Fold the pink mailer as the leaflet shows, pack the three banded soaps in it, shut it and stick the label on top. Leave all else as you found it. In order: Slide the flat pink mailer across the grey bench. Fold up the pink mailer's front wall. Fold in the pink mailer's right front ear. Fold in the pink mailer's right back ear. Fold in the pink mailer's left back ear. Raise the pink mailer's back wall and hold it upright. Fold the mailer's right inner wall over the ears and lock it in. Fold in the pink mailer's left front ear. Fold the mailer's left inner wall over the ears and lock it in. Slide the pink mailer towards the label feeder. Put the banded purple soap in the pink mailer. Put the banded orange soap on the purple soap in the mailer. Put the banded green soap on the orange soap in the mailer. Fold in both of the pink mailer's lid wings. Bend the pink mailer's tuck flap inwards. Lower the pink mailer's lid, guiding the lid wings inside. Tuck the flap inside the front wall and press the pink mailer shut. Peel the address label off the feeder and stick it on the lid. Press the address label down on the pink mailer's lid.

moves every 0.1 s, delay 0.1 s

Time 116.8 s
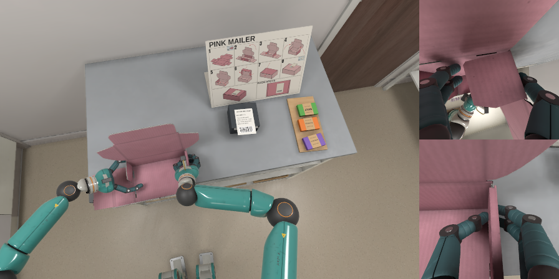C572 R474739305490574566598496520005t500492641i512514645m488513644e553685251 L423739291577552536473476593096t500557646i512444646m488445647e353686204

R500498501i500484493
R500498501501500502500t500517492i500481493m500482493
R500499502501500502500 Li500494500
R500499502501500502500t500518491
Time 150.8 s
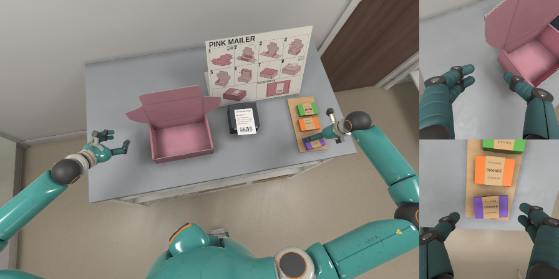C572 R609725327496599515596500528103t500439646i512559647m488559647e625651246 L415708316529571564591500459050t500534645i512467646m488467646e358652218

R500498500 L499498500
hold
hold
R500509500500499500500i500499500
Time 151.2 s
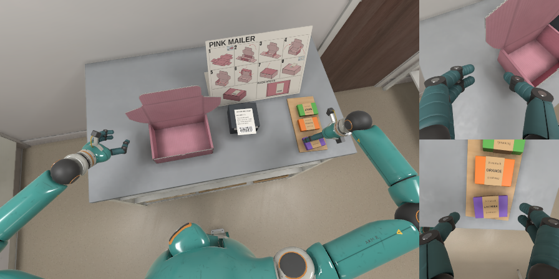C572 R609725327496599515596500528103t500439646i512559647m488559647e625651246 L415707316529571564591500459050t500534645i512467646m488467646e358652217

R501520500t500502500i500498500m500498500
R502529500t500505500m500497500
R503531500500499500500t500503500i500498500
R502524500m500499500
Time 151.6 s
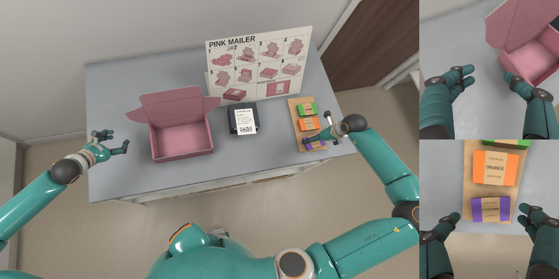C572 R610732327496599515596500528100t500441646i512558647m488558647e625654247 L415707316529571564591500459050t500534645i512467646m488467646e358652217

R501514500t500505501i500495501m500496501
R500506500t500503500i500496500m500495500
R500503500
Rt500501499i500497499
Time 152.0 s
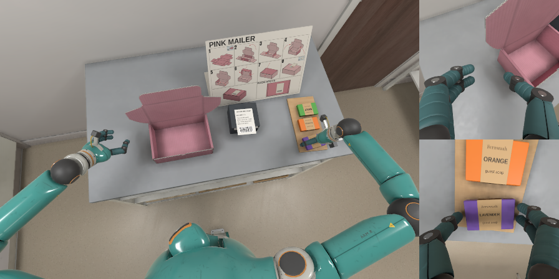C572 R610740327495599515596500529092t500445646i512555647m488555647e624657248 L415707316529571564591500459050t500534645i512467646m488467646e358652217

Rt500502500i500498500
Rt500500499i500498500m500497500
Rt500503500i500497500
Ri500497500m500497500
Rt500509501i500493500m500493500
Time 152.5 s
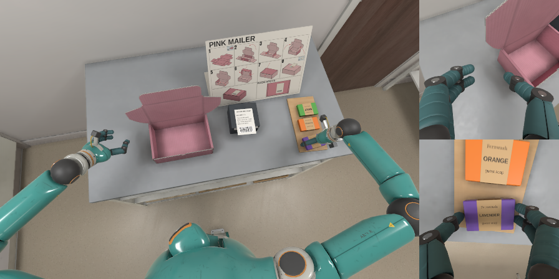C572 R610740327496599515596500529086t500448645i512551647m488550647e624657249 L415707316529571564591500459050t500534645i512467646m488467646e358652217

Rt500514500i500489500m500489500
Ri500489500
Rt500513500i500489500m500489500
Rt500513499i500488499
Rt500514499
hold
R500498500
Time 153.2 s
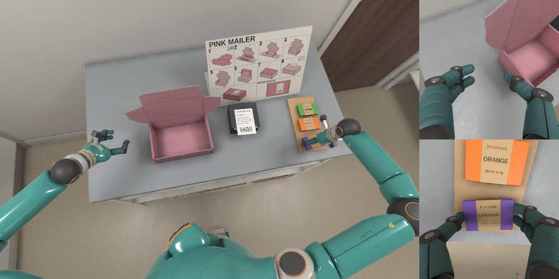C572 R610740327495599515596500529080t500451646i512548647m488548647e624657249 L415707316529571564591500459050t500534645i512467646m488467646e358652217

R500487500
R500475500
R499473500
R500478500
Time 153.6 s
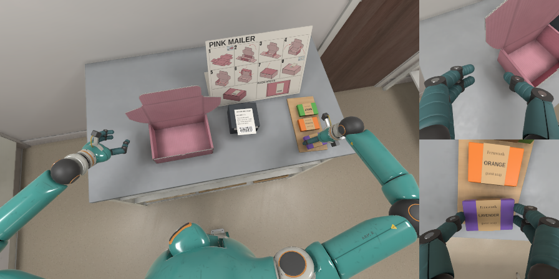C572 R610734327495599515596500529080t500451646i512548646m488548647e625654247 L415707316529571564591500459050t500534645i512467646m488467646e358652217

R500487500
hold
hold
hold
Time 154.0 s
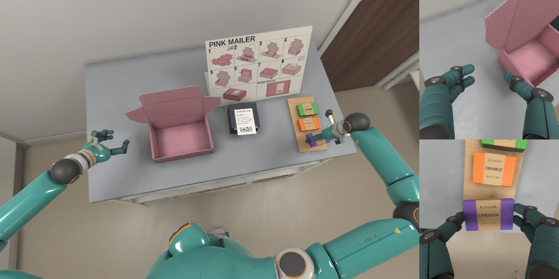C572 R610728327495599515596500529080t500451646i512548646m488548647e625652246 L415707316529571564591500459050t500534645i512467646m488467646e358652217

hold
R494488497
R486476493
R474470490
R462471488499501500500 L500500499
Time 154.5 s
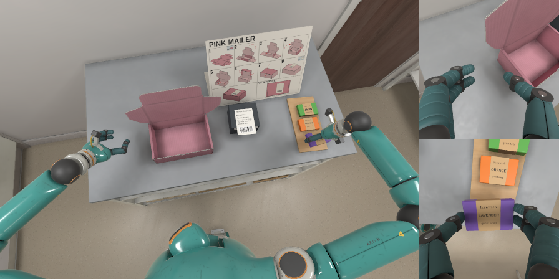C572 R606722325496599515596500529080t500451646i512548646m488548647e625650245 L415707316529571564591500459050t500534645i512467646m488467646e358652217

R451482488
R442494489500501500500
R438499490
R437499490500501501500e490509524
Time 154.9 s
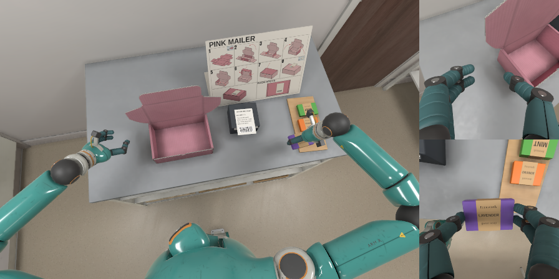C572 R583715320496599515596500528080t500451646i512548646m488548647e624649246 L415707316529571564591500459050t500534645i512467646m488467646e358652217

R438500489500502501500e486509528
R439500489
R438500490500501501500
R438500490
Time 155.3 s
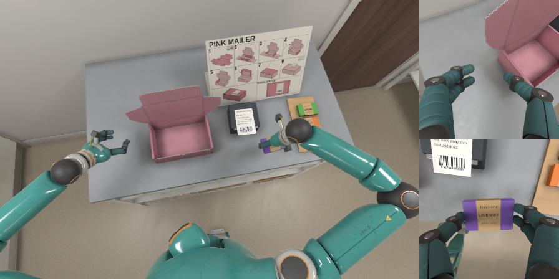C572 R555715315496599515596500526080t500451646i512548646m488548647e618654259 L415707316529571564591500459050t500534645i512467646m488467646e358652217

R437500490501501500500
R438500492501502500500
R439499499
R439500506500502501500e448506535
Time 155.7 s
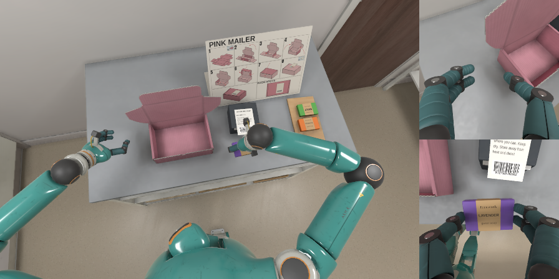C572 R528715312496599515597500524080t500451646i512548646m488548647e603661277 L415707316529571564591500459050t500534645i512467646m488467646e358652217

R439500511
R439499514500502500500
R439499516
R440500516501501501500
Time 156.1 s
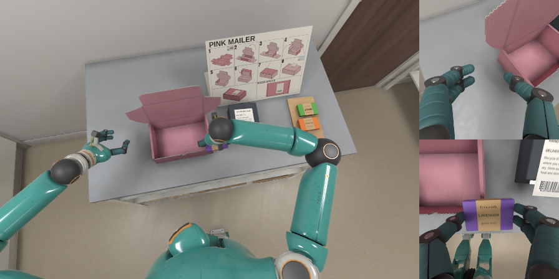C572 R500715317497599515598500522080t500451646i512548646m488548647e579663291 L415707316529571564591500459050t500534645i512467646m488467646e358652217

R443503514501502501500
R446507512
R457520506
R471532500
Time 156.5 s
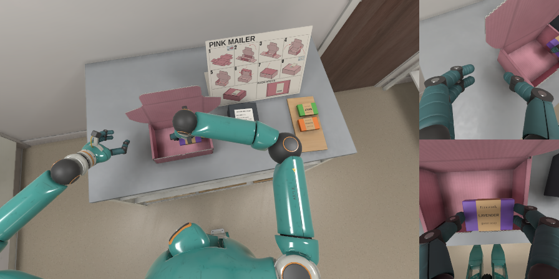C572 R475717323497599515598500520080t500451646i512548646m488548647e552664296 L415707316529571564591500459050t500534645i512467646m488467646e358652217

R485538498
R494539499
R499535500
R500528500
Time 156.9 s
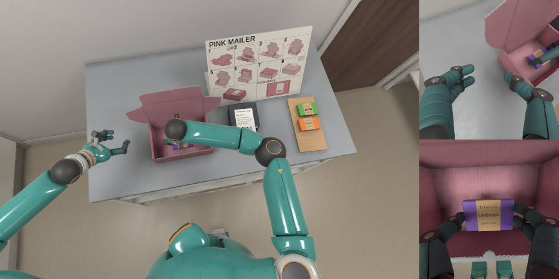C572 R469734323497599515598500519080t500451646i512548646m488548647e544673295 L415707316529571564591500459050t500534645i512467646m488467646e358652217

R500518500
R500509499
R500503500
Rt500510500i500491500m500492500
